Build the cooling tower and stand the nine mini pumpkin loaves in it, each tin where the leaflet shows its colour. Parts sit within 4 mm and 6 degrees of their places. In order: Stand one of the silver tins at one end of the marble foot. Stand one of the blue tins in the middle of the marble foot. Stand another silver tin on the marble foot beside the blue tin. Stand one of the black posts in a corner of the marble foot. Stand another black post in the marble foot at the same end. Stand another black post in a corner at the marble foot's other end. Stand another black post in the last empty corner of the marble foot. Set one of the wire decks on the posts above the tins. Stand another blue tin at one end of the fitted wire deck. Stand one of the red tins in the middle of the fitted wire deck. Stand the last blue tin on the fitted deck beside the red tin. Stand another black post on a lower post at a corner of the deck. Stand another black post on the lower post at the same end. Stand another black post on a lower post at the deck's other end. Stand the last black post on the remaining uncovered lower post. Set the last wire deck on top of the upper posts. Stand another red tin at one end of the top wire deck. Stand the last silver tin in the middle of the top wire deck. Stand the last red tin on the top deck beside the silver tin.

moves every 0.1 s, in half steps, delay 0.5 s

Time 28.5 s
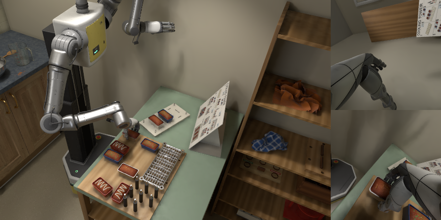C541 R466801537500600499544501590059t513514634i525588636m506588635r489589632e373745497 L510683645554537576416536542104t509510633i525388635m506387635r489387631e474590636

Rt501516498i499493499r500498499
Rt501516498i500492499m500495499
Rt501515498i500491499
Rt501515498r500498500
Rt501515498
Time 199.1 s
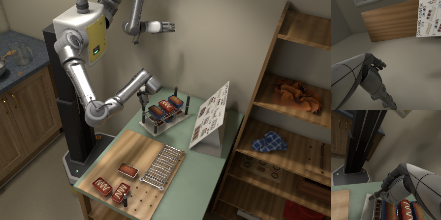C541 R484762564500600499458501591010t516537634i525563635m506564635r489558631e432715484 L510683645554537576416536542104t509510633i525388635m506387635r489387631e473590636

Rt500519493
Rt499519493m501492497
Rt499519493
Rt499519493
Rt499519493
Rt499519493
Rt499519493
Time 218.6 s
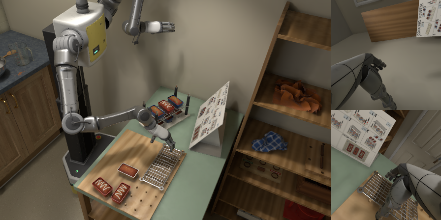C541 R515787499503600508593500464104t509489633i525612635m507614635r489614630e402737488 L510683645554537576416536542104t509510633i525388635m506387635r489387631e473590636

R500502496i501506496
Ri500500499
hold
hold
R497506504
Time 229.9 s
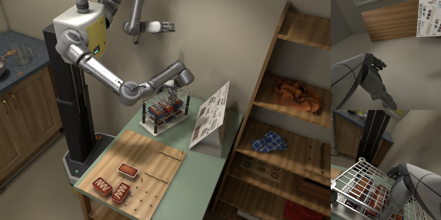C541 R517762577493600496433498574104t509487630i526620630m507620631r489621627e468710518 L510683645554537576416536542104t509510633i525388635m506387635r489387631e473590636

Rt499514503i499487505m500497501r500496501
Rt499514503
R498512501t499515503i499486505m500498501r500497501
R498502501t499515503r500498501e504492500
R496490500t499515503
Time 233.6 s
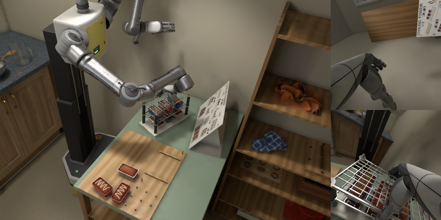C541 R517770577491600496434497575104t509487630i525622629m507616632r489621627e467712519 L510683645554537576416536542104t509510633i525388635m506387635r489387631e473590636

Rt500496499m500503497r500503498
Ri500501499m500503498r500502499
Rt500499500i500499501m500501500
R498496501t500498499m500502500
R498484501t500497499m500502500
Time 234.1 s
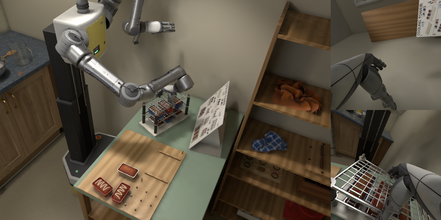C541 R517770577491600496434497575104t508486629i525623628m507619630r489622626e467713519 L510683645554537576416536542104t509510633i525388635m506387635r489387631e473590636

R496468502m500502500r500501500
R496442502t500498499
R497420499t500502501i499498501m500500501r500499501
R489414488500504500500t501506503i499495503m500496503r500495503
R480422472500508500500t501509505i500492505m500492505r500492505e491466455
R467458448500516500500t501510505i500490506m500490505r500490506e469484435
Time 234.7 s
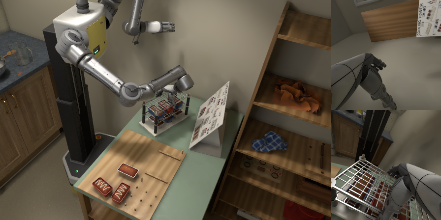C541 R517768577491600496434497575104t508480627i525625628m507623628r489625624e467711518 L510683645554537576416536542104t509510633i525388635m506387635r489387631e473590636

R455496427500522500500t501508504i500489505m500489504r500489504
R446520414500526500500t500499500i500488503m500489502r500489502
R444528410499528498500i500490501m500490501r500489501
R444530410499528498500t500499500i500491500m500490500r500490500
R444530410500528500500t501505502i500491500m500490500r500490500
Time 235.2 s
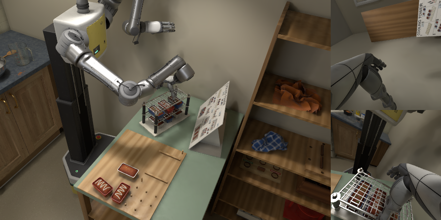C541 R515750574492600496436498577104t508485630i525620631m507620631r489621627e467704511 L510683645554537576416536542104t509510633i525388635m506387635r489387631e473590636

R445530412500528500500t501509502i500491500m500489500r500490500
R445530412499528498500t502510501i500496500m500495500r500495500
R445530412499528498500t502510500i500496500m500496500r500496500
R444530410499528498500t502509500
R445528412497528499500t502509500e408482462
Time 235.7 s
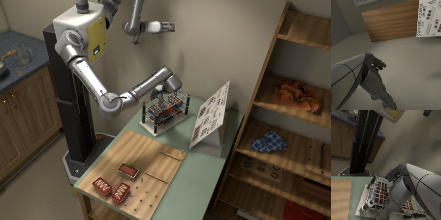C541 R502754552493600498457499590099t508488632i525602636m506603635r489603631e445708489 L510683644554537576416535542104t509510633i525388635m506387635r489387631e473590636

R445528412497528499500t500502500i500498500m500498500e411476467
R445528412499526498500t500508500i500494500m500497500e414474472
R445530412499526498500t500501500i500499500m501500500
R445530412499528498500t500501500m500501500
R445530412499528498500t500500499i500503500
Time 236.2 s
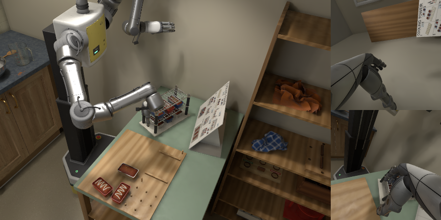C541 R487762527494600499482500598074t511503634i525593636m506593635r489593631e417708473 L510683645554537576416536542104t509510633i525388635m506387635r489387631e473590637

R445528412499528498500t500501500
R445528412499528498500
R445528412499528498500
R445528412497528499500
R445528412497526499500
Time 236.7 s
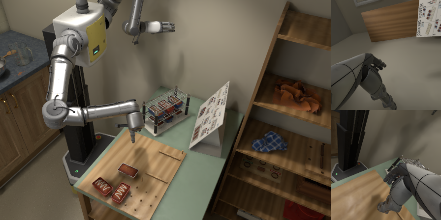C541 R472771502496600500508500600066t512509634i525590636m507591635r489593631e392700466 L510683645554537576416536542104t509510633i525388635m506387635r489387631e473590637

R446530414499526498500e467488502
R446528414499528498500
R446528414497528499500
R450526422497524499500
R458522436497520499500
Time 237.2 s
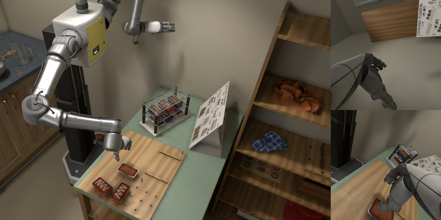C541 R458779477497600501535500594066t512510634i525591636m506592635r489592631e375694465 L510683645554537576416536542104t509510633i525388635m506387635r489387631e474590637

R469514453497516499500
R479508470497510499500
R487504484497506499500
R494500494
R497498499
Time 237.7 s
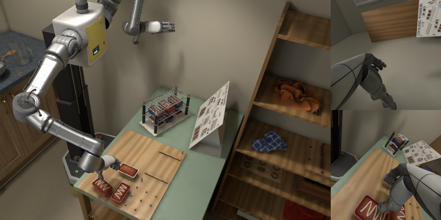C541 R444787453499600501557500582066t512510634i525591636m506592635r489592631e367693466 L510683644554537576416536542104t509510633i525388635m506387635r489387631e474590637

R498498501500500500500
hold
hold
hold
hold
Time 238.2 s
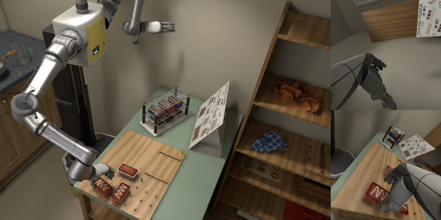C541 R439790445500600500564500577066t512510634i525591636m506592635r489592631e365695466 L510683645554537576416536542104t509510633i525388635m506387635r489387631e474590637

R498496505
hold
hold
R499496503
hold
hold
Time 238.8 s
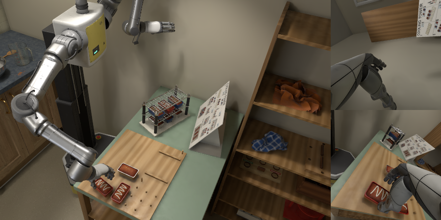C541 R439790445500600500564500577066t512510634i525591636m506592635r489592631e365695466 L510683645554537576416536542104t509510633i525388635m506387635r489387631e474590637

R499508503
R499520503
R499536503
R499544503e522538506
R499536503e521528505
R500522500
hold
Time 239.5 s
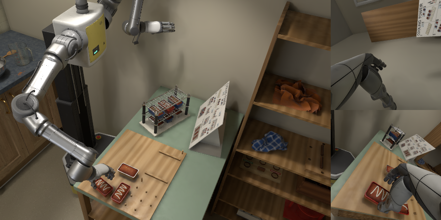C541 R439792445500600500564500577066t512510634i525591636m506592635r489592631e365695467 L510683645554537576416536542104t509510633i525388635m506387635r489387631e474590637

R497500504
R497496504t500501500i500499500m500498500r500498500
Rt501504500i500495500m500495500r500495500
Rt501508500i500492500m500492500r500492500
Rt502510500i500490500m500495500r500490500
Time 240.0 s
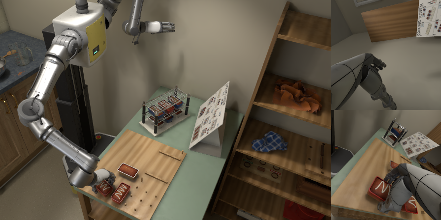C541 R439801445500600500564500577066t512510634i525591636m506592635r489592631e369703468 L510683644554537576416535542104t509510633i525388635m506387635r489387631e474590637

Rt501504500i500495500m500495500r500495500
Rt500499500i500499500m500499500r499500500
Rt500505499i500497499r500499500
Rt501512498i500494499m500498499
Rt501516498i500493499m500496499r500498500
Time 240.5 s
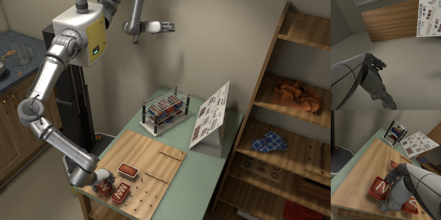C541 R439801445500600500564500577054t513515634i525585636m506585635r489586631e369703468 L510683645554537576416536542104t509510633i525388635m506387635r489387631e474590637

Rt501514498
Rt501515498i499491499m500495499r500497499
Rt501515498
Rt501515498
R499494503t501515498r500498500
R499484503t501515498
R499470503t501515498
R499450507t501515498
R504434516t501515498
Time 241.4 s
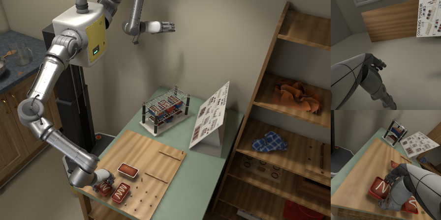C541 R439801445500600500564500577050t513517634i525582635m506583635r489583631e369703468 L510683645554537576416536542104t509510633i525388635m506387635r489387631e474590637

R516440537t501515498
R527454558t501515498
R538462577500502500500t501515498
R544464588500504500500t501515498e505468493
R545464594502504499500t501515498e508470493
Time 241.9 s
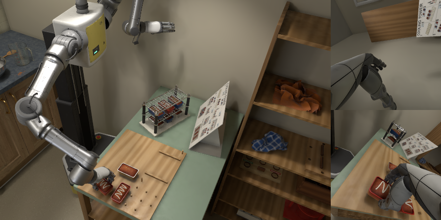C541 R439793445500600500564500577050t513517634i525582635m506583635r489584631e365695467 L510683644554537576416535542104t509510633i525388635m506387635r489387631e474590637

R545462594t501515498e517476493
R547460593501502497500t501515498e518488495
R547462593t501515498e522492495
R545462594500504500500t501515498e525500495
R547462593t501515498
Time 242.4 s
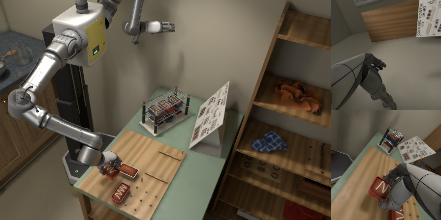C541 R448783461499600499565501576050t513517634i525582635m506583635r489584631e364687465 L510683645554537576416535542104t509510633i525388635m506387635r489387631e474590637

R547464593502504499500t501515498
R545462594t501515498
R545462594501504497500t501515498
R545462594t501515498
R545464594502502499500t501515498
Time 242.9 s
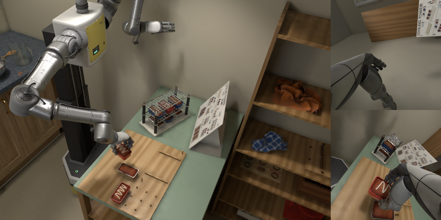C541 R460774486499600499567501574050t513517634i525582635m506583635r489584631e369682463 L510683645554537576416536542104t509510633i525388635m506387635r489387631e474590637

R547462593502504499500t501515498
R547464593t501515498
R545462594t501515498
R545462594502502499500t501515498
R545462594501504497500t501515498
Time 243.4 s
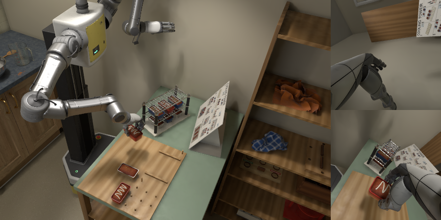C541 R475763513500600499569501572050t513517634i525582635m506583635r489584631e381694464 L510683645554537576416536542104t509510633i525388635m506387635r489387631e474590636

R545464594t501515498
R545462594500502500500t501515498
R544464592500504500500t501515498
R541468587t501515498
R534486575t501515498
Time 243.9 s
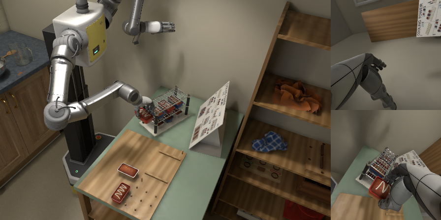C541 R487755535500600500571500570050t513517634i525582635m506583635r489584631e397706468 L510683644554537576416535542104t509510633i525388635m506387635r489387631e474590636

R528506560502502499500t501515498
R515522535t501515498
R504524516t501515498
R498518505499500498500t501515498
R498508501t501515498
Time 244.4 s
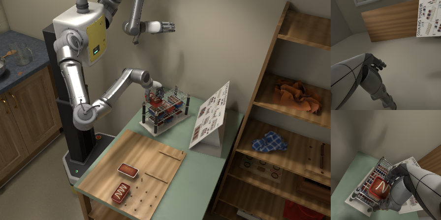C541 R500745561500600500573500568050t513517634i525582635m506583635r489584631e426717482 L510683645554537576416535542104t509510633i525388635m506387635r489387631e473590636

Rt501515498
R497500504t501515498
Rt501515498
Rt501515498
R499498503t501515498
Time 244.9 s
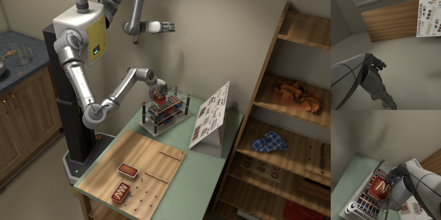C541 R504750568500600500574500567050t513517634i525582635m506583635r489584631e429721486 L510683645554537576416536542104t509510633i525388635m506387635r489387631e473590636

R499506503t501515498
R497516504498500501500t501515498
R497524504t501515498
R499528503t501515498
R499522503t501515498
